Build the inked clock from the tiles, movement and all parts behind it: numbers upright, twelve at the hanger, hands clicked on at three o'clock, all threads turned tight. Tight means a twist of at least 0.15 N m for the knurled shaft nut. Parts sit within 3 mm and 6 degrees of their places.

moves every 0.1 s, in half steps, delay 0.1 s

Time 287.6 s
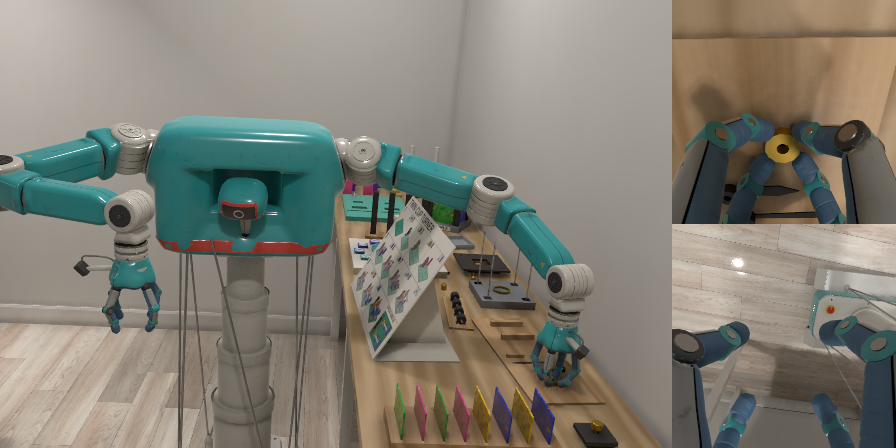C516 R411634522500600500554500584067t500460623i541500623m500540623r460500623e343575544 L622659539500600500438500421022t500517624i518500624m500481624r483500624e593583601

Lt500498499i495500498m500504498r505500498
Lt500495497i490500495m500510495r510500495
Lt500491494i486500491m500515492r515500491
Lt500491495i486500493m500513494
L499490503i487500493r513500493
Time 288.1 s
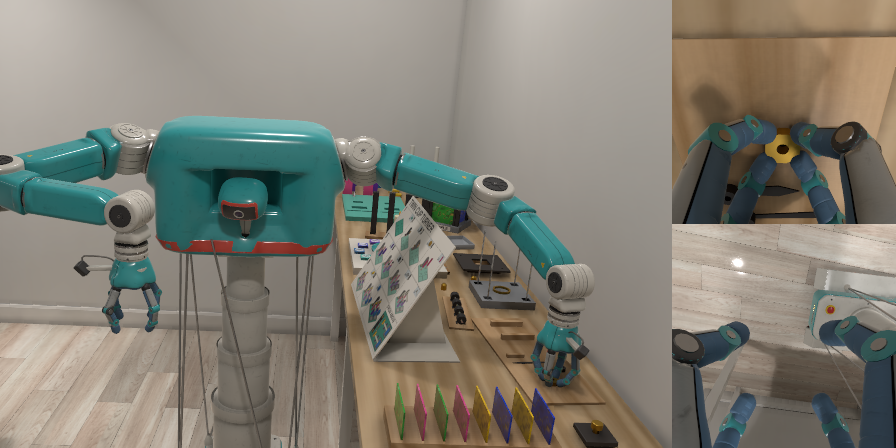C516 R411634522500600500554500584067t500460623i541500623m500540623r460500623e343575544 L622659539500600500438500421019t500515623i516500623m500483623r484500623e593583601

L499480503
L501460502
L501442502500496500500
L492422514500478500500
L483406530500456500500
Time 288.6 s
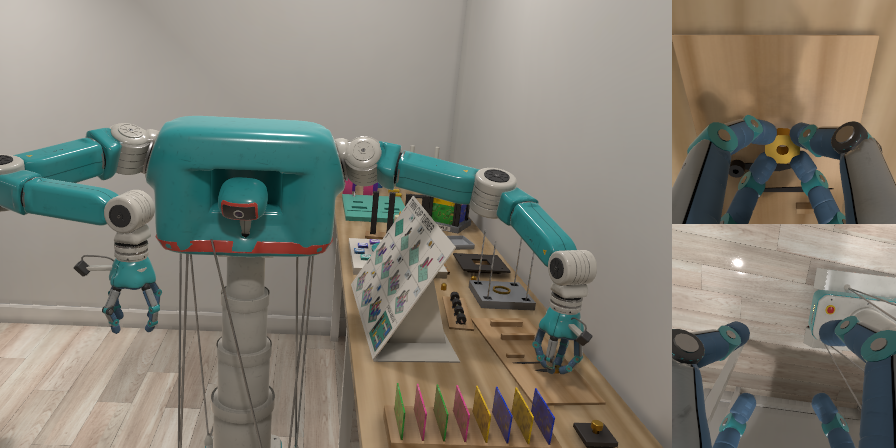C516 R411634522500600500554500584067t500460623i541500623m500540623r460500623e343575544 L622650539500600500441500419019t500515623i516500623m500483623r484500623e595579602

L476410545498436501500
R499496503 L469428556498420501500
L466440559501412502500
L466440559501410502500
L466438559501410502500
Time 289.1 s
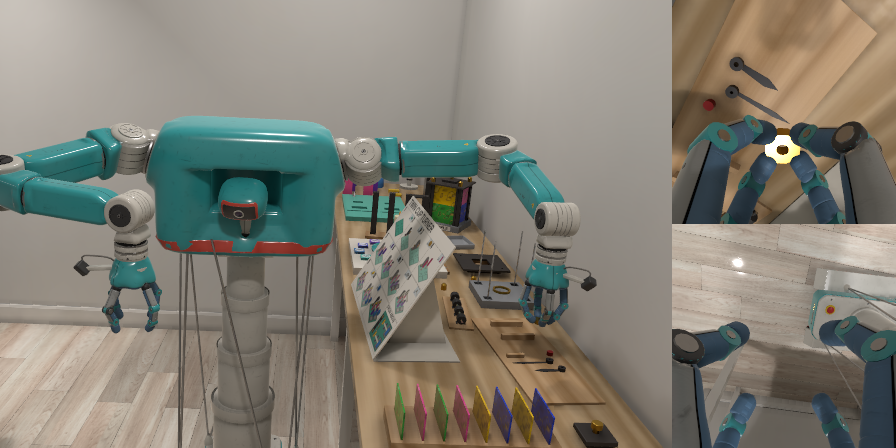C516 R411634522500600500554500584067t500460623i541500623m500540623r460500623e343575544 L614630552500600500504500400019t500515623i516500623m500483623r484500623e598562618

L466438557501410502500
L466438557501410502500
L466440559501410502500
L466440559501410502500
L468440557503412501500e468442552
